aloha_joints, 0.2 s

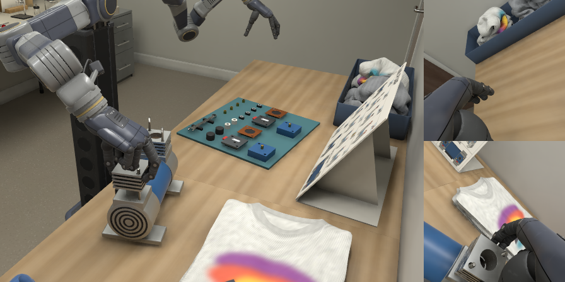R joints 84 82 -72 51 102 -75 -52, 451 -620 968, 0 2 -100, 97 25 1, 53, tips 17 12 124, 24 79 126, 6 79 125, -10 43 56, -22 42 51. L joints 93 47 -52 116 50 -97 5, 374 446 975, 0 0 -100, -97 -26 0, 96, tips 15 12 123, 21 -106 124, 4 -106 125, -13 -107 122, -28 -104 102. Torso joints 556. Base. Camera 847 -1200 1425, -32 81 -49, 92 40 5
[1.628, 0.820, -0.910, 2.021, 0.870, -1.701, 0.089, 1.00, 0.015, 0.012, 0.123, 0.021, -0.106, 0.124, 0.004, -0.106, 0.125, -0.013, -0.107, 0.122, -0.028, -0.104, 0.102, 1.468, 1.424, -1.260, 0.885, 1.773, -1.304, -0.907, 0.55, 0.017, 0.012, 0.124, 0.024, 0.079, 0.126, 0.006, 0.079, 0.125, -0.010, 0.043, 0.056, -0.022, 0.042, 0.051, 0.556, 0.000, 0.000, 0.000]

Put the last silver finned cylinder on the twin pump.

[1.629, 0.817, -0.912, 2.021, 0.868, -1.699, 0.087, 1.00, 0.015, 0.012, 0.123, 0.021, -0.106, 0.124, 0.004, -0.106, 0.125, -0.013, -0.107, 0.122, -0.028, -0.104, 0.102, 1.470, 1.391, -1.275, 0.884, 1.763, -1.274, -0.925, 0.39, 0.018, 0.035, 0.120, 0.023, 0.068, 0.124, 0.006, 0.068, 0.123, -0.010, 0.043, 0.056, -0.022, 0.042, 0.051, 0.557, 0.000, 0.000, 0.000]
